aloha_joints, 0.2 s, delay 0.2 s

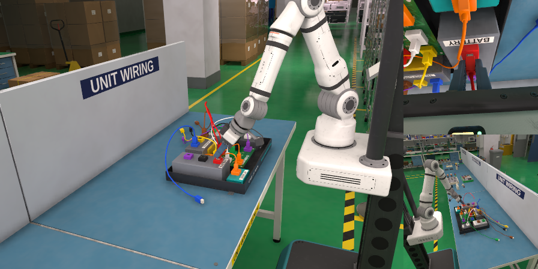R joints -47 22 135 -97 25 138, 436 267 113, 58 0 -82, -1 100 0, 14. Torso joints 495. Base. Camera 25 1320 636, 38 -85 -37, -92 -40 -4
[-0.820, 0.384, 2.358, -1.687, 0.436, 2.411, 0.13, 0.495, 0.000, 0.000, 0.000]

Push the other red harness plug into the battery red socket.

[-0.817, 0.418, 2.356, -1.743, 0.433, 2.473, 0.00, 0.494, 0.000, 0.000, 0.000]
